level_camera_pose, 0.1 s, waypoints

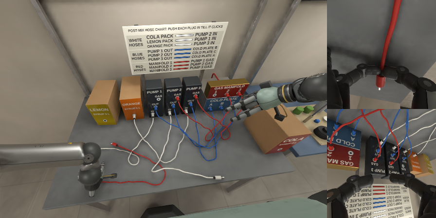R 330 410 404, -45 75 49, -74 0 -68, 25, tips 0 -22 129, 23 102 129, 0 21 131, -23 102 129. L -340 732 168, -32 94 9, 10 12 -99, 1, tips 0 10 127, 23 -90 139, 0 -8 130, -23 -87 141. Base. Camera 737, 0 75 67, 100 0 0
R582602351455575549426500432025t500500500i500500500m500500500r500500500 L415683292468594509510512401001t500500500i500500500m500500500r500500500 B500500500

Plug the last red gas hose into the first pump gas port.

R582602351455575549426500433025r500499501 L408678293474596512505513401000t500484490i500506503m500526480r500507504 B500500501
